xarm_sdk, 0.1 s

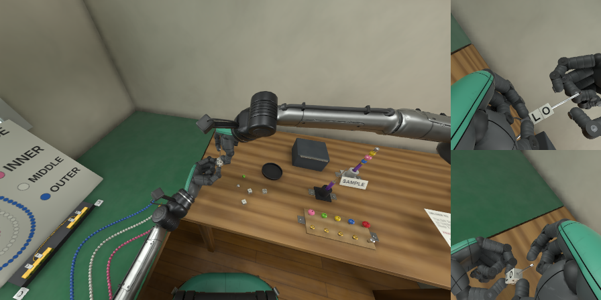R 454 14 937, -11 16 -98, 94 35 -5, 14, tips 17 27 107, 17 68 107, 6 44 74, -10 41 66, -22 39 59. L 452 13 892, 26 -95 19, -97 -26 0, 0, tips 18 -37 106, 19 -55 108, 7 -44 67, -10 -42 60, -22 -41 54. Base. Head 0 38. Camera 147 1 1282, 69 0 -72, 0 -100 0
right.set_servo_cartesian([453.9, 14.1, 936.9, -177.4, -10.9, 109.7])
right.set_gripper_position(122)
right.move_thumb(17.2, 26.8, 106.6)
right.move_index(17.2, 67.6, 107.4)
right.move_middle(6.2, 43.6, 73.9)
right.move_ring(-10.0, 40.6, 65.8)
right.move_little(-21.6, 39.2, 59.3)
left.set_servo_cartesian([451.5, 12.6, 891.8, 1.5, -78.9, 103.6])
left.set_gripper_position(0)
left.move_thumb(18.3, -36.7, 106.2)
left.move_index(18.6, -55.5, 108.2)
left.move_middle(6.7, -44.3, 66.7)
left.move_ring(-10.0, -41.8, 59.7)
left.move_little(-21.8, -40.6, 54.1)
base.move(0.0, 0.0, 0.0)
head.move(0.1, 38.0)

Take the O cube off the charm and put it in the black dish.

right.set_servo_cartesian([452.2, 15.2, 915.6, -177.6, -11.0, 109.7])
right.set_gripper_position(124)
right.move_index(17.2, 67.5, 107.4)
right.move_middle(6.2, 44.0, 74.2)
right.move_ring(-10.0, 40.6, 65.2)
right.move_little(-21.4, 39.3, 59.3)
left.set_servo_cartesian([451.6, 12.3, 891.8, 1.5, -79.0, 103.5])
left.move_thumb(18.8, -39.1, 105.4)
left.move_index(18.9, -52.9, 106.7)
left.move_middle(6.6, -44.4, 66.3)
left.move_ring(-10.0, -41.8, 59.9)
left.move_little(-21.5, -40.6, 54.2)
